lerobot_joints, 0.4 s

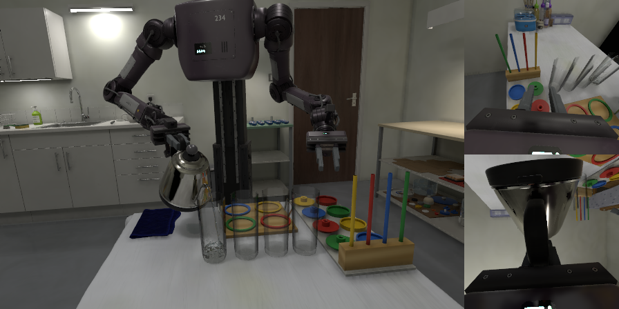R joints -2 48 -56 117 15 -4 -152, 424 -22 261, 72 66 -22, -68 73 0, 18. L joints -44 -1 34 118 -34 -13 14, 355 375 188, 84 1 -55, 1 -100 0, 30. Torso joints 875. Base. Camera 1125 280 395, -95 -22 -22, -21 98 -4
{"right_j1.pos": -1.9, "right_j2.pos": 48.4, "right_j3.pos": -55.6, "right_j4.pos": 116.7, "right_j5.pos": 15.5, "right_j6.pos": -4.2, "right_j7.pos": -152.5, "right_grip.pos": 16, "left_j1.pos": -43.9, "left_j2.pos": -1.2, "left_j3.pos": 33.6, "left_j4.pos": 118.1, "left_j5.pos": -33.6, "left_j6.pos": -12.7, "left_j7.pos": 14.3, "left_grip.pos": 27, "t1.pos": 875.5, "forward.pos": 0.0, "left.pos": 0.0, "turn_left.pos": 0.0}

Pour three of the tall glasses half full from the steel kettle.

{"right_j1.pos": -1.9, "right_j2.pos": 48.4, "right_j3.pos": -55.7, "right_j4.pos": 117.0, "right_j5.pos": 15.8, "right_j6.pos": -4.2, "right_j7.pos": -152.8, "right_grip.pos": 0, "left_j1.pos": -44.0, "left_j2.pos": -1.2, "left_j3.pos": 33.6, "left_j4.pos": 118.0, "left_j5.pos": -33.6, "left_j6.pos": -12.5, "left_j7.pos": 14.3, "left_grip.pos": 27, "t1.pos": 875.9, "forward.pos": -0.1, "left.pos": 0.1, "turn_left.pos": 0.0}
